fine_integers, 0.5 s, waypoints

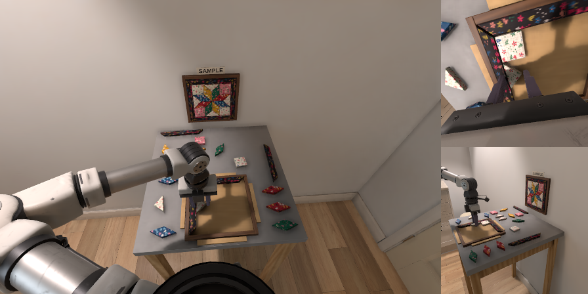R 596 33 31, 0 -1 -100, 1 -100 1, 38. Base. Head -4 46. Camera 250 -6 645, 70 -5 -72, -8 -100 0
59603,3303,3126,31300,148,10,3751,0,0,0,-772,7988

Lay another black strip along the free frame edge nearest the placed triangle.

60284,1939,5200,31301,147,8,3751,-19,21,2,-775,7989
